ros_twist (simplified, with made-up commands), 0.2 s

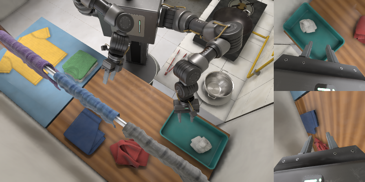R 515 -2 1006, 53 -23 -82, -75 32 -58, 45. L 618 416 942, 41 27 -87, 20 -96 -20, 45. Base. Camera 841 224 1751, -37 -9 -93, -22 98 -1

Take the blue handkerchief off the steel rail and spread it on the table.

right_twist: {linear: {x: 0.000, y: 0.000, z: 0.000}, angular: {x: 0.00, y: 0.00, z: 0.00}}
right_gripper: {position: 0.045}
left_twist: {linear: {x: -0.004, y: -0.109, z: 0.054}, angular: {x: -0.45, y: -0.29, z: 0.38}}
left_gripper: {position: 0.045}
cmd_vel: {linear: {x: 0.000, y: 0.000}, angular: {z: 0.00}}
